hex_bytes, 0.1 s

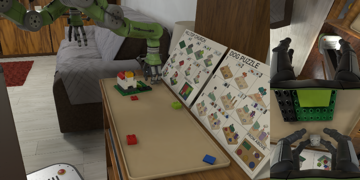R 92 495 1249, 0 100 0, -43 0 90, 45, tips 19 -31 146, 18 31 147, -18 22 148, -18 -21 148. L -333 334 1443, 0 100 0, 56 0 -83, 126, tips 18 74 147, 18 -74 147, -18 -74 147, -18 74 147. Base. Camera 523, 0 41 91, 100 0 0

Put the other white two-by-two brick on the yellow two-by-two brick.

8217F67D7800800800A35800800800800800800800800800800800800800800800800800800000800800800800800800800800800800800800800800800
